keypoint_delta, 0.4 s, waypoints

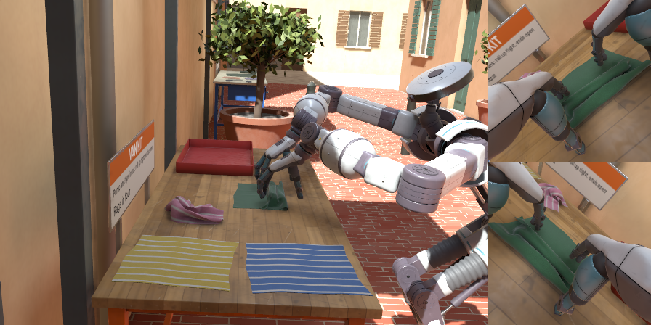R 155 560 1892, 4 100 1, -97 4 -22, 112, tips 22 -8 153, 30 123 155, 5 125 154. L 162 564 1708, 4 100 0, 98 -4 -18, 116, tips 21 10 153, 30 -126 154, 6 -127 155. Base. Camera 1459, 1 26 97, 100 -4 0

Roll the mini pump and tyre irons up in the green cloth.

R471483516485501492520501505t500511500i500491500m500491500 L495492536479504512506496483t500492500i500507500m500507500 B500500500
